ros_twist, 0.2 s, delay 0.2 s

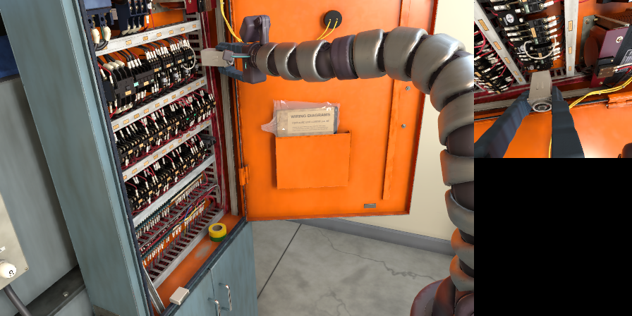R 738 -392 646, 87 -50 1, -1 0 100, 46. Camera 157 630 833, 44 -79 -42, -89 -45 -7

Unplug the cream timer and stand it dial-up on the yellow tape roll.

twist: {linear: {x: -0.005, y: 0.002, z: -0.003}, angular: {x: 0.00, y: 0.00, z: 0.00}}
gripper: {position: 0.036}
